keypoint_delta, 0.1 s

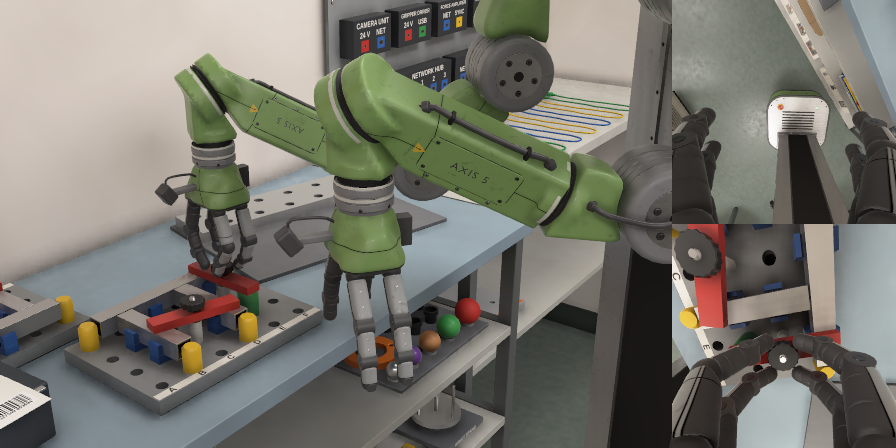R -174 514 1132, 0 100 0, -67 0 75, 17, tips 19 -16 146, 18 16 145, -18 15 146, -18 -15 146. L 22 452 793, 0 100 0, -26 0 96, 126, tips 18 74 147, 18 -74 147, -18 -74 147, -18 74 147. Base. Camera 606, -1 38 93, 100 2 0

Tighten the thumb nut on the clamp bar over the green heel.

R500501500507499493495499507t499497500i500504501m500504501r500494500 L500500500 B500500500
